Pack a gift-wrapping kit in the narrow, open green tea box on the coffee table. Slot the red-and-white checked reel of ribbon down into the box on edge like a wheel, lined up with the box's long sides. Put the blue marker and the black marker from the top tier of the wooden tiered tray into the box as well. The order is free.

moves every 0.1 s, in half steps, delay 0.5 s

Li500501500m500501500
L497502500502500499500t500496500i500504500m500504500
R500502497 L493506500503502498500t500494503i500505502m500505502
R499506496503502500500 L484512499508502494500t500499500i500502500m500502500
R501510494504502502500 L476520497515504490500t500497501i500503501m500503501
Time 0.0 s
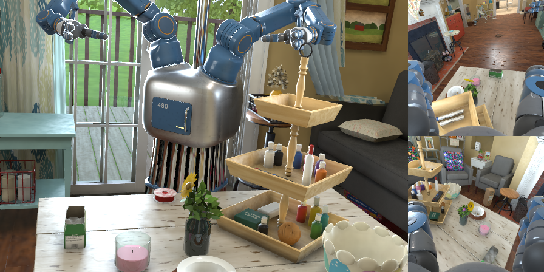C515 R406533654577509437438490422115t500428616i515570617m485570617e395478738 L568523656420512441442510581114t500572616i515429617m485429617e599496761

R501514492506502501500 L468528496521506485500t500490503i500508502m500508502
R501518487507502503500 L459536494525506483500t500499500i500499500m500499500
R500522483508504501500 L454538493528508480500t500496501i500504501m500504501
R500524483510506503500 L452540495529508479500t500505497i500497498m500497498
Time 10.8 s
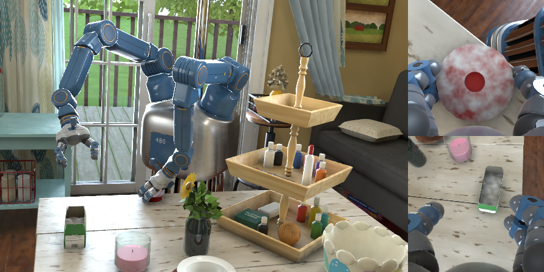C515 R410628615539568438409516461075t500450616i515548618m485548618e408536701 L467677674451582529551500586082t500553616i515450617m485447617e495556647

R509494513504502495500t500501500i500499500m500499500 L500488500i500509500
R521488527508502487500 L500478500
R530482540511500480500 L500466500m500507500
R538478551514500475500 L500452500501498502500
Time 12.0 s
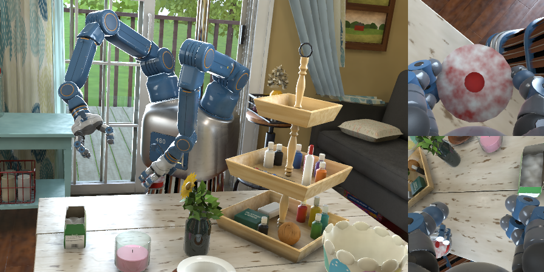C515 R423620633557564449418548468065t500455616i515543618m485543618e408526706 L467660673448580530550500587078t500550616i515451618m485448617e499542648

R544474559521500468500 L511410478498502518500
R545474557521500468500 L514414478495504521500
R544474555520500469500 L515418480495506521500
R537478550516500474500 L513430481495508518500
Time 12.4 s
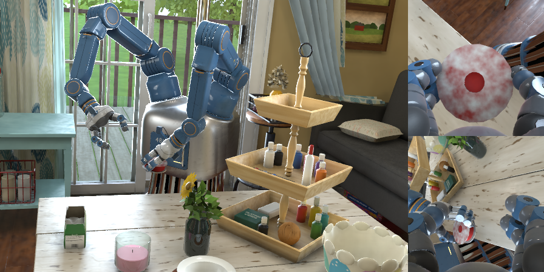C515 R434615646571556458432570479065t500455616i515543618m485543618e408520710 L469641668439574530545502589078t500550616i515451618m485448617e510526650

R530482540512500479500 L510446486495506513500
R521488527510500486500 L506464491497504510500
R514492517506500491500 L504478495499502506500
L500490497
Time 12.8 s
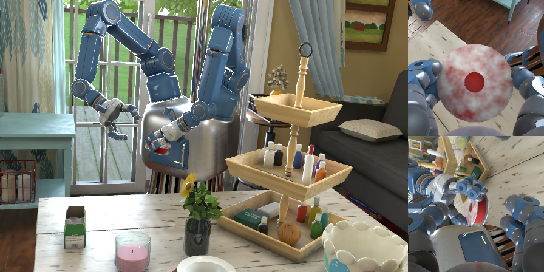C515 R444609660583544466451587492065t500455616i515543618m485543618e407518714 L472622663430565529546510588078t500550616i515451618m485448617e522512657

hold
hold
R506502498t500505500i500495500m500495500
R514506495 L500498500498500501500
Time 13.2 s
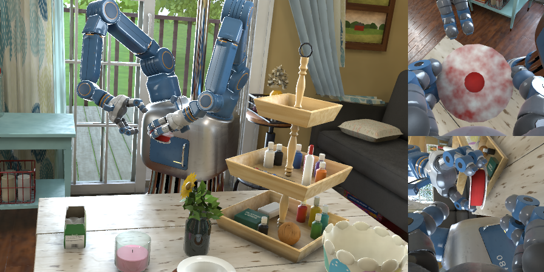C515 R450606667588535469463593500065t500455616i515543618m485543618e406517716 L474611660426560530549517586078t500550616i515451618m485448617e529506663

R526510492t500505500i500495500m500495500
R535512487t500505500i500495500m500495500
R540514487t500505500i500495500m500495500
R538514485t500506500i500494500m500494500 Li499508500m501507500
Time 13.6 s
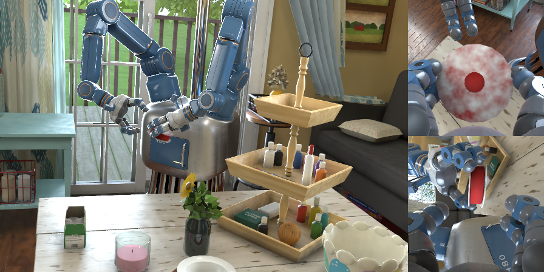C515 R450605667589534469464593500065t500456616i515543618m485543618e406517716 L473611660425559530548517586078t500550616i515451618m485448617e530505663

R529510489t500506500i500494500m500494500
R517506493t500506500i500494500m500494500
Rt500506500i500494500m500494500 L501500502
R502500499t500506500i500494500m500494500
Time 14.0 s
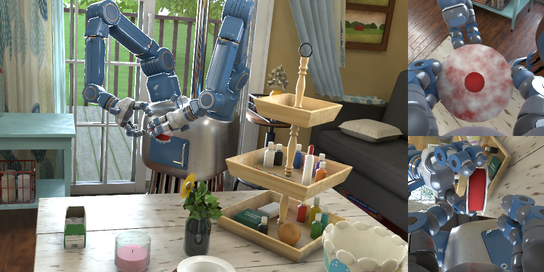C515 R456608665589534469464593500054t500461616i515538618m485538618e407518714 L473610660425559530548518586078t500550616i515451618m485448617e530505663

Rt500506500i500494500m500494500
Rt500506500i500494500m500494500
Rt500506500i500494500m500494500
Rt500506500i500494500m500494500
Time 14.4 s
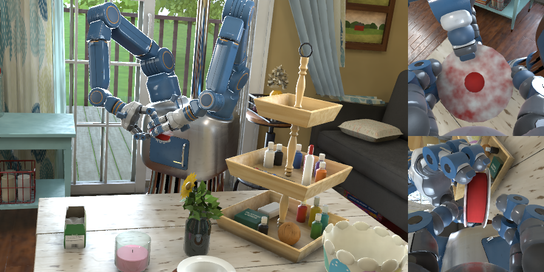C515 R462610663589534469465594500041t500468616i515531618m485531618e408520710 L473610660425559530548518586078t500550616i515451618m485448617e530505663

Rt500501499m500494499
Rt500504498i500497498m500497498
Rt500508496i500494497m500494497
Rt500512494i500492496m500492496
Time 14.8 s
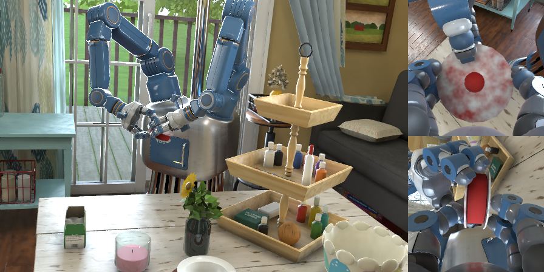C515 R462610663589534469464593500028t500475616i515525618m485525618e408521710 L474611660425559530548518586078t500550616i515451618m485448617e530505663

Rt500512494i500491496 Lt500494500i499506500m501505500
Rm500491496 Lt500498500i500502500m500502500
Ri500490496 Lt500501500i500499500m500499500
Lt500501500i500499500m500499500
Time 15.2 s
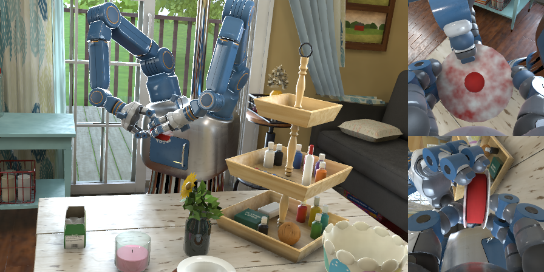C515 R462610663589534469464593500024t500476616i515523618m485523618e408521710 L474610660425559530548518586078t500550616i515451618m485448617e530505663

Lt500502500i500498500m500498500
Lt500502500i499498500m500498500
Lt500507500i499494500m500495500
Lt500513500i500489500m500490500
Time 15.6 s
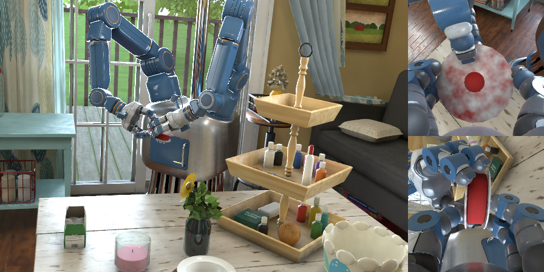C515 R462610663589534469464593500022t500478616i515523618m485522618e408521710 L473610660425559530548518586079t500551616i515450618m485447617e530505663

Lt500510500m500492500
Lm500496500
hold
hold
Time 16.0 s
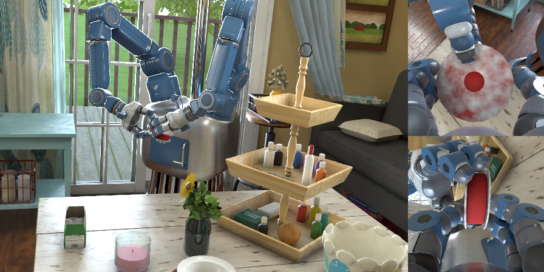C515 R462610663589534469464593500022t500478616i515522618m485522618e408521710 L474610660425559530548518586084t500553616i515448618m485445617e530505663

hold
R498498501 L503496498
R495498503 L509492496
R489496505 L520484493
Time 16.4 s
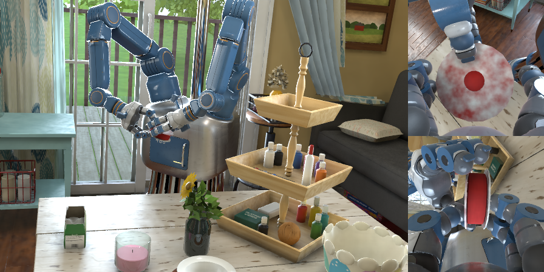C515 R462610663589534469464593500022t500478616i515522618m485522618e408520710 L474611660425559530548518586103t500564616i515438618m485437617e530505663

R485494506 L529476489
R478492503500500503500 L540470487
R470494496499500506500 L549464483498502497500
R466500483497500510500 L558456481495502493500
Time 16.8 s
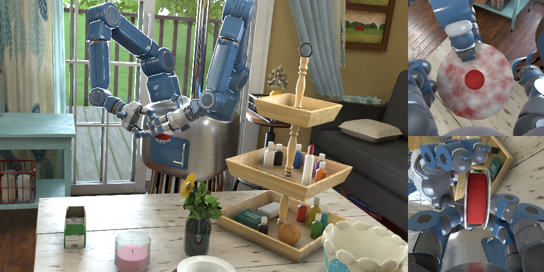C515 R462610663589534469464593500022t500478616i515522618m485522618e408520710 L474610659425559530548518586104t500564616i515438618m485437617e530505663

R464506469496498515500 L563454482493502490500
R459514453496496522500e522498482 L569452483491504487500
R456520438494496529500 L576450483488506484500
R454522432493496532500 L579446484487506482500
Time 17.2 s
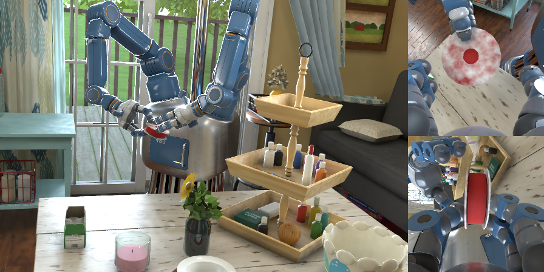C515 R457609664588535469463593500022t500478616i515522618m485522618e408519712 L482604657425559530548518586104t500564616i515438618m485437617e535502667

R453522430494496533500 L579446484486506480500
R455522429494498533500 L579446484485506479500
R455524429493498535500 L580448485487506478500
R455524429493496535500 L580446485488504476500
